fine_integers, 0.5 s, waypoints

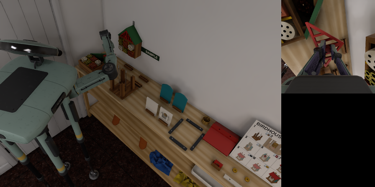R 824 -147 158, 26 -9 -96, 67 -70 25, 13. Base. Camera -502 -656 1187, 67 11 -73, 22 -97 6
82400,-14707,15797,27204,11174,3074,1335,0,0,0

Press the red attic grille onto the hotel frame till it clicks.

86794,-3331,14192,28837,11820,548,49,-5,-1,2
